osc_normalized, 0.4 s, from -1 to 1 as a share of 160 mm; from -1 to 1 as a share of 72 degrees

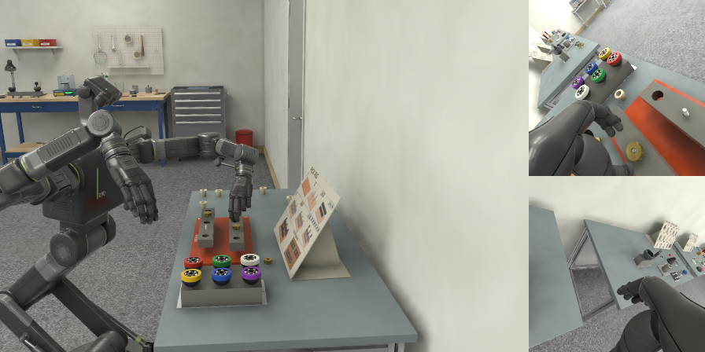R 474 -432 321, 0 0 -100, 88 -47 0, 96, tips 15 -12 123, 21 106 124, 4 106 125, -13 107 122, -28 104 102. L 531 106 128, 0 0 -100, -12 99 0, 45, tips 15 -17 124, 24 -77 125, 6 -77 125, -10 -40 66, -21 -39 60. Base. Camera 1073 -1406 706, -27 93 -26, 96 28 -1

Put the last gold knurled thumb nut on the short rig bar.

[0.000, 0.000, 0.000, 0.000, 0.000, 0.000, -1.00, 0.000, 0.000, 0.000, 0.000, 0.000, 0.000, 0.000, 0.000, 0.000, 0.000, 0.000, 0.000, 0.000, 0.000, 0.000, 0.250, -0.155, 0.014, 0.002, 0.001, 0.224, 0.04, 0.000, 0.000, 0.000, 0.000, 0.000, 0.000, 0.000, 0.000, 0.000, 0.000, 0.000, 0.000, 0.000, 0.000, 0.000, 0.000, 0.000, 0.000]
